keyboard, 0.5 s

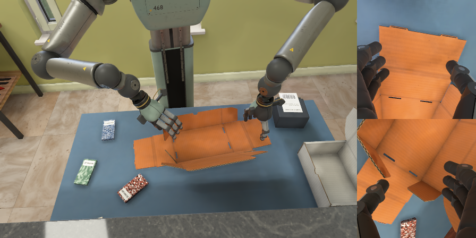R -83 732 562, 47 87 -11, 70 -45 -55, 84, tips 0 -53 145, 23 48 147, 0 48 147, -23 48 147. L 282 820 627, 0 100 2, 26 2 -97, 94, tips 0 56 146, 23 -58 146, 0 -56 147, -23 -52 147. Base. Camera 858, -4 77 64, 100 6 0

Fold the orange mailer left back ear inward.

R> d83 f21 w19 k4 q39 j25 x4 thumb 0 2 0 index 0 -1 0 middle 0 -1 0 ring 0 -1 0 L> a16 r48 s1 i2 q41 j7 x23 thumb 0 -10 -1 index 0 11 0 middle 0 10 0 ring 0 9 0
